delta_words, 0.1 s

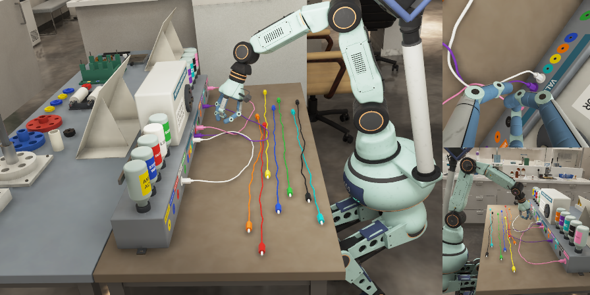R -57 664 1466, -42 89 -18, -90 -43 -2, 14, tips 0 -15 144, -10 -6 127, -16 9 147. Base. Camera 767, -4 47 88, 100 9 0

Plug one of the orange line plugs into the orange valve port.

R right 7 near 54 tipnear 3 ccw 3 tipright 1 open 2t500497502i500500500m499500500 B500500500
